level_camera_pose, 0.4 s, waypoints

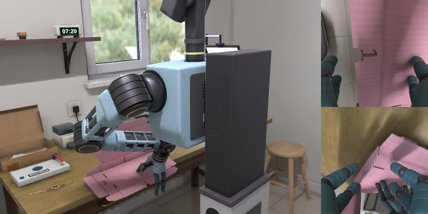R -59 523 1282, -42 83 -38, 89 29 -36, 49, tips 19 -33 131, 19 33 131, -19 33 131, -19 -34 131. L -61 599 1115, -30 89 34, -60 -46 66, 112, tips 19 65 131, 19 -67 131, -19 -66 131, -19 66 131. Base. Camera 584, -1 25 97, 100 3 0
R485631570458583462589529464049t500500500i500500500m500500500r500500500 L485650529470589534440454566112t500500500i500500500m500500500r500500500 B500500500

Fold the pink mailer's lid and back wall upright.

R487634569475594476596528509049r500507499 L485651529472591531439459568100t500488503i500501500m500500499r500488504
